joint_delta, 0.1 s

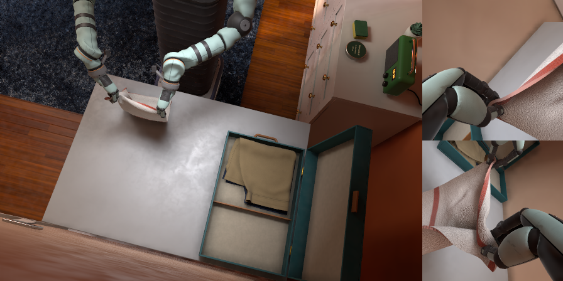R joints 49 27 -39 57 81 -56 -30, 611 -143 262, 21 -7 -98, 51 86 5, 0, tips 14 38 102, 19 49 106, 4 45 105. L joints 50 16 -48 63 29 -68 74, 612 65 262, 15 0 -99, -99 0 -15, 0, tips 13 -38 103, 18 -47 106, 3 -43 103. Torso joints 455. Base. Camera 1087 303 1495, -32 -2 -95, -26 96 7

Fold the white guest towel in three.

R498497502496504512441500t502523487i498479489m500492495 L502498498491491512500500t503476486i498521489m501506497 B500500500
